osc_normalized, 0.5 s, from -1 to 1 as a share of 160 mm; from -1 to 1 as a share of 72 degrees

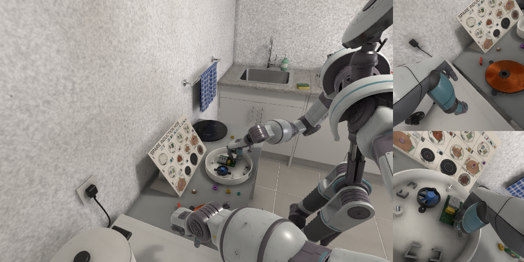R 482 -118 817, 0 -7 -100, 98 -19 2, 0, tips 21 47 153, 25 68 155, 9 55 79. L 522 501 955, 1 0 -100, -95 31 -1, 50, tips 21 -10 153, 21 -106 155, 8 -54 93. Base. Camera 301 879 1702, 33 -76 -56, -93 -37 -4

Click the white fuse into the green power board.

[0.000, 0.001, 0.016, 0.000, 0.000, 0.000, 1.00, 0.012, -0.001, -0.002, 0.000, 0.000, 0.000, 0.000, 0.006, -0.006, 0.000, 0.000, 0.000, 0.000, 0.000, 0.000, 0.17, 0.000, 0.000, 0.000, 0.000, 0.000, 0.000, 0.000, 0.000, 0.000, 0.000, 0.000, 0.000]
